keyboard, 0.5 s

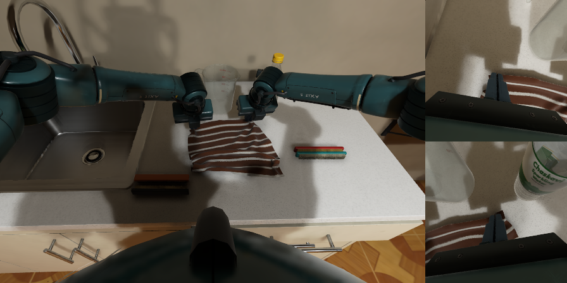R 125 463 529, -7 91 41, 99 1 15, 2. L -64 464 493, -7 92 38, 99 0 16, 2. Base. Head 0 48. Camera 1403, 0 74 67, 100 0 0

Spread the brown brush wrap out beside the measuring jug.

R> d2 r38 s19 L> d6 r37 s13 i2 e1
